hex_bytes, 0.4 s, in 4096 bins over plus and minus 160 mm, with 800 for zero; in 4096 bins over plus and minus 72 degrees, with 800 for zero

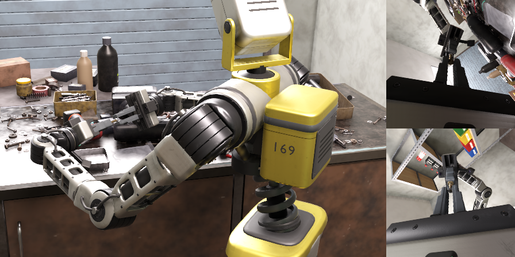R -191 604 1496, -61 0 -80, 39 87 -30, 10. L -224 604 1451, 61 0 79, -64 59 49, 12. Camera 1619, 1 39 92, 100 -3 0

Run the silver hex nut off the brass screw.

7F78028038097FF284FFC7F97FB8007FA80328BFFD
